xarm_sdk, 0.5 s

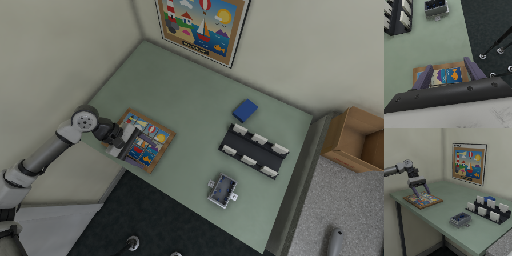R 639 37 934, -10 -69 -72, -99 14 0, 75. Base. Camera 553 -167 1561, 34 12 -93, 31 -95 -1
arm.set_servo_cartesian([638.9, 37.1, 934.3, 179.9, -43.9, -98.0])
arm.set_gripper_position(577)
base.move(0.0, 0.0, 0.0)

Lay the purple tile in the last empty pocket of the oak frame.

arm.set_servo_cartesian([566.5, 30.1, 979.5, 179.3, -44.3, -91.8])
base.move(0.2, -0.1, 0.0)
